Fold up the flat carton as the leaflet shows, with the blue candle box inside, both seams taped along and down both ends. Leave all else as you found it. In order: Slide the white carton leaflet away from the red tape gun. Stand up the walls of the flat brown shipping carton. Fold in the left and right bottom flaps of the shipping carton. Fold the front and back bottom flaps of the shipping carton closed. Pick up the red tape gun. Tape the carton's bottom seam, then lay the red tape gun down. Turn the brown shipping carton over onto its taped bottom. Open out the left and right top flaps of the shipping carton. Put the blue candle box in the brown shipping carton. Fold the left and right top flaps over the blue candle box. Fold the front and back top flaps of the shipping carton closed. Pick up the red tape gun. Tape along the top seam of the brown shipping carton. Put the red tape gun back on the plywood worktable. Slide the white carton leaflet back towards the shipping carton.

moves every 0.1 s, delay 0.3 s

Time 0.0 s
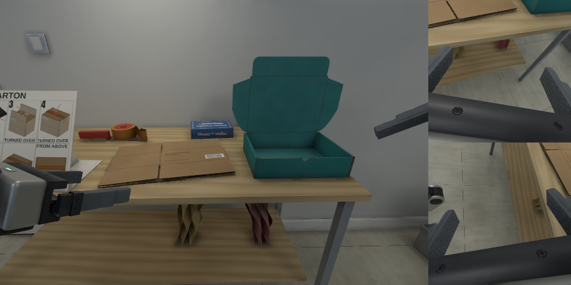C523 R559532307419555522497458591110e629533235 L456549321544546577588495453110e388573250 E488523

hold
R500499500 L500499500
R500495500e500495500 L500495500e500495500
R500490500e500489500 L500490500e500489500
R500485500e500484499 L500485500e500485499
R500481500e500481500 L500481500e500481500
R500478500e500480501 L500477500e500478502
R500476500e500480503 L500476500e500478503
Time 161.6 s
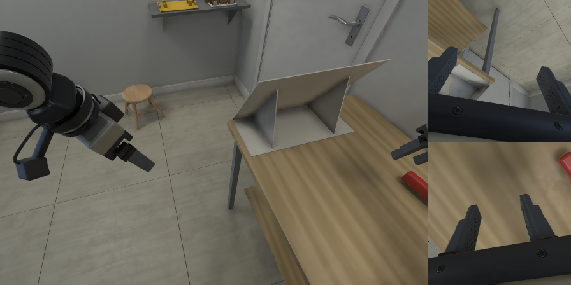C549 R618603332485596524597519484050e630532248 L460581314520594527420500560100e382528272 E500549

R465476541504529501500e483491538
R467476543506530501500
R468474545508529502500
R469472545511528503500
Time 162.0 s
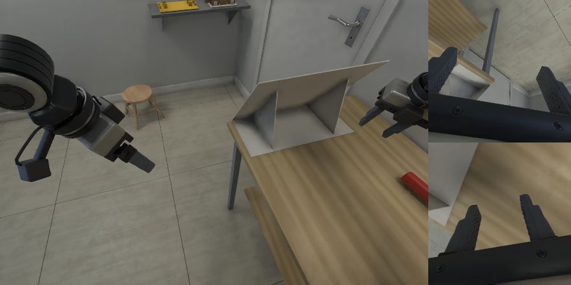C548 R600593348495596528582520446050e626530263 L460581314520594527420500560100e382529272 E500549

R471471545512528504500
R472470544513527505500
R474471541514525506500
R484481525509515504500
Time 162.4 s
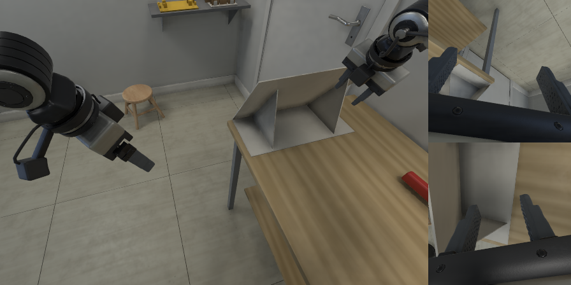C549 R588582366506592538555529422050e616526280 L460581314520594527420500560100e382528272 E500549

R495493507 L500500500
R501500500501501500500
R500501500501500500500
hold
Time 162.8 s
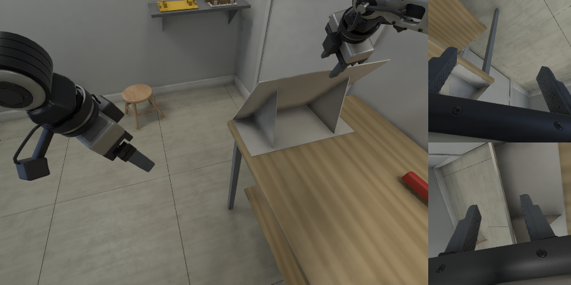C549 R577571382514585550524546414050e604523291 L460581314520594527420500560100e383528272 E500549

hold
hold
R501500499
R501501499
hold
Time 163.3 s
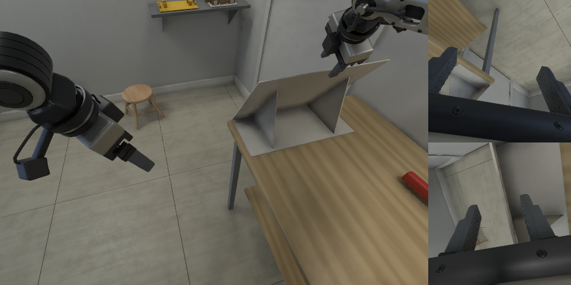C549 R577571382515585551523547415050e604523291 L460581314520594527420500560100e382528272 E500549

R501500500
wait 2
R502510506500499500490e496501504
R503520512
R503523514500498500500
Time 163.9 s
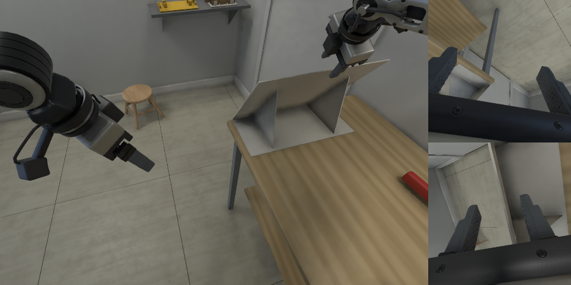C549 R577571382514585551524547415050e605523291 L460581314520594527420500560100e382528272 E500549

R504522513500498500490
R503518511
R502512508
R501506504
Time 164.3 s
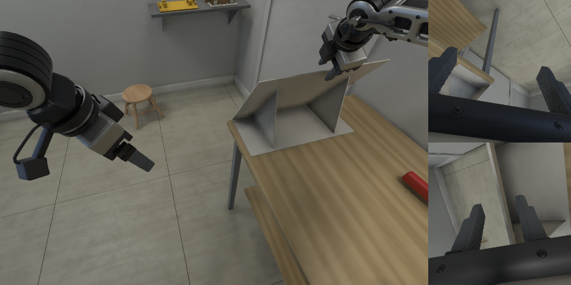C549 R579578386514585551525547415040e602525293 L460581314520594527420500560100e382528272 E500549

hold
hold
R500500500500500500470
hold
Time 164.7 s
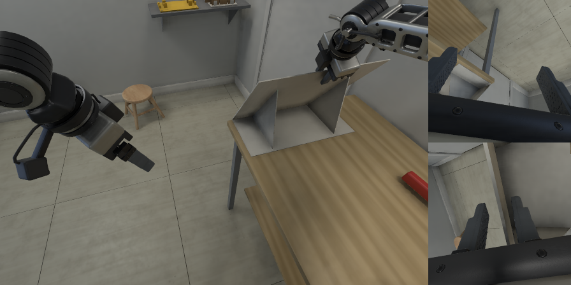C549 R580584390513585551526547415030e599529295 L460581314520594527420500560100e382528272 E500549

hold
hold
R501500499
R500495499
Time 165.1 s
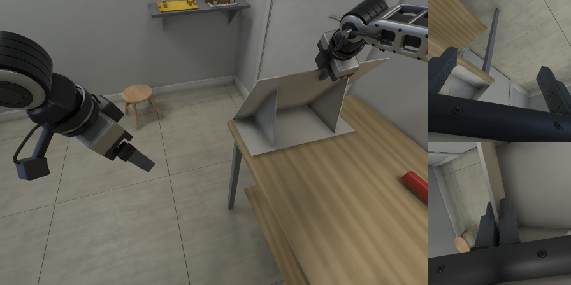C549 R580584390513585551526547416003e599529295 L460581314520594527420500560100e382528272 E500549

R500490498
R500490496500497500500
R501495492501493500500
R502497488501492500500
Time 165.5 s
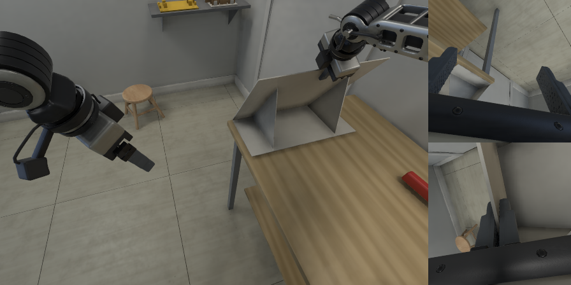C549 R580583389513585551526547415003e600528295 L460581314520594527420500560100e382528272 E500549

R502497487501492500500
R502498486501491501500
R502499486500491501500
R502499485500491500500
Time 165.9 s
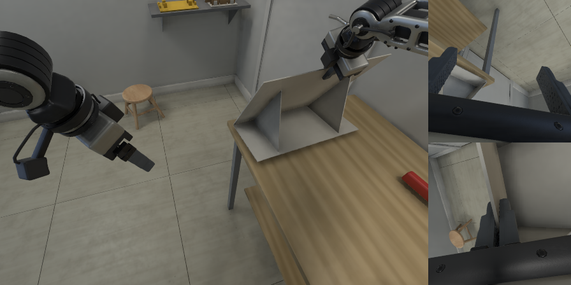C549 R580581387510585551532546417003e604527292 L460581314520594527420500560100e382528272 E500549

R502499484501490500500
R502499483501489500500
R502500483500489500500
R502499483500489500500
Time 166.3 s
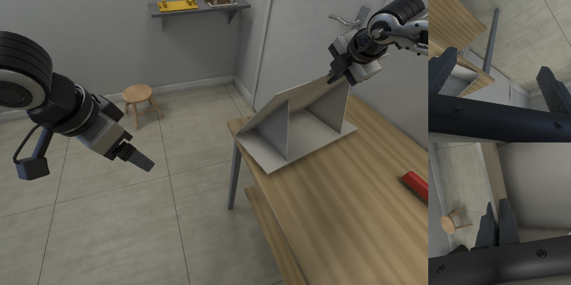C549 R581581379501585552544546423003e611528285 L460581314520594527420500560100e382528272 E500549

R502499482500489500500
R502499482500488500500
R502499483500489500500
R501499490501494501500
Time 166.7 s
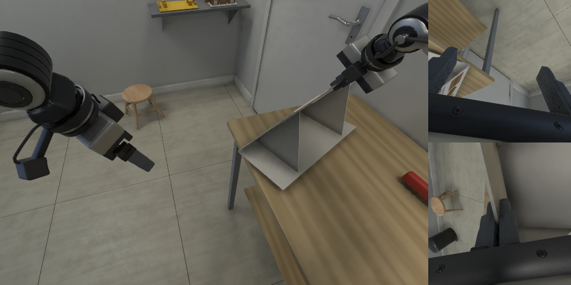C549 R582581373493585552555546431003e617528278 L460581314520594527420500560100e382528272 E500549

R500500497501498501500
hold
hold
hold
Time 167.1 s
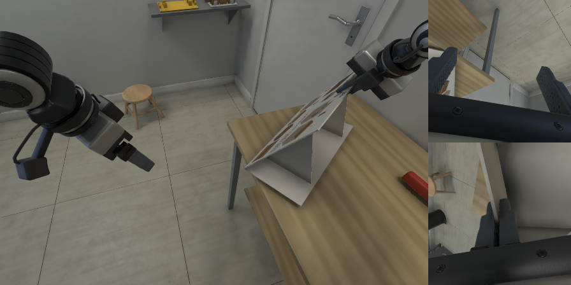C549 R583580365484585550566547442003e621529272 L460581314520594527420500560100e382528272 E500549

hold
R500498500
hold
hold
hold
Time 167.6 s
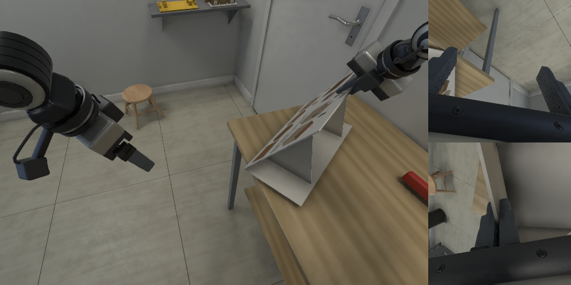C549 R583581365484585550567547442003e621529272 L460581314520594527420500560100e382528272 E500549

R500499492500494500500
R501499483500489500500
R502499480500488501500
R502499481501487501500
R501499481501487500500
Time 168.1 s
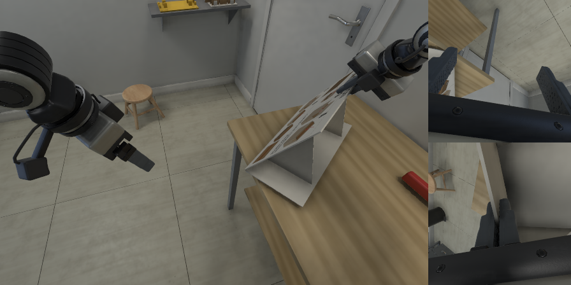C549 R583580364482585549569547445003e622529271 L460581314520594527420500560100e382528272 E500549

R501499481500488500500
R500499481500488500500
R501500481500488500500
R501499482500487500500
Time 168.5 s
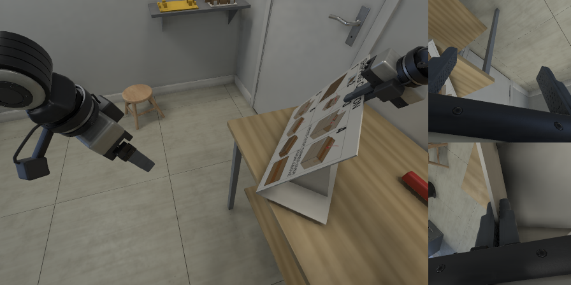C549 R584580355472585545578547460003e625530263 L460581314520594527420500560100e382528272 E500549

R500499482500488501500
R500499482500488501500
R500499482501488500500
R500500483501489500500
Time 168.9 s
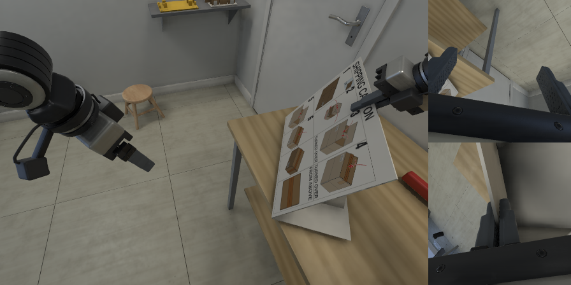C549 R584580347464585538585547476003e628530258 L460581314520594527420500560100e382528272 E500549

R500500484500489500500
R500499484499489500500
R499499484500490501500
R499499485500491501500
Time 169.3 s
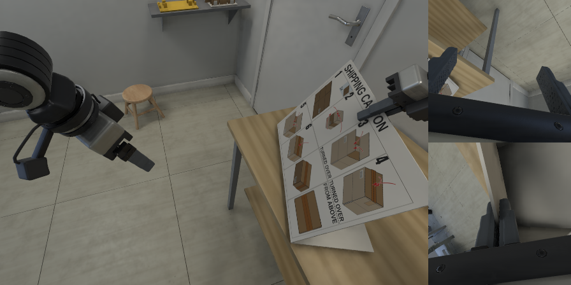C549 R584580339458585532588547492003e629530253 L460581314520594527420500560100e382528272 E500549

R500499486500491500500
R500499487500491500500
R499499488500492501500
R499499488500492501500
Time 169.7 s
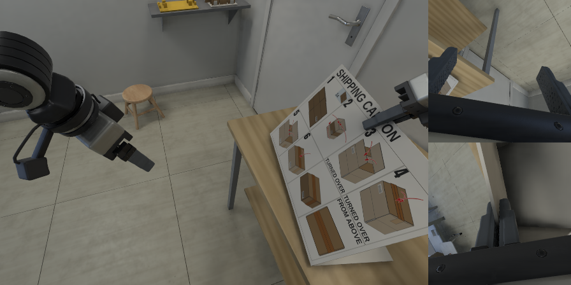C549 R584580332453585524588547507003e630530250 L460581314520594527420500560100e382528272 E500549

R499500489500493500500
R499504493
R500507498
R501506500
